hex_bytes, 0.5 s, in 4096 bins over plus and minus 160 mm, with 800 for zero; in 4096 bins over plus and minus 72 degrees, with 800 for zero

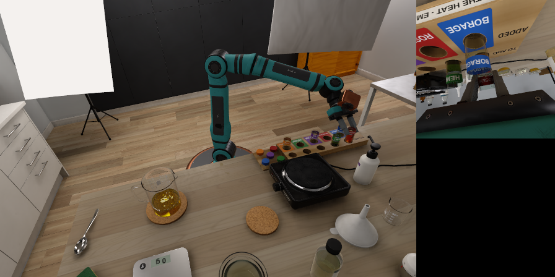R 557 621 806, 18 62 -77, 97 0 23, 31. Base. Camera 1603, -7 59 81, 99 12 0

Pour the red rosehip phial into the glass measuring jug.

4C347D6058038017FBFFF800800800
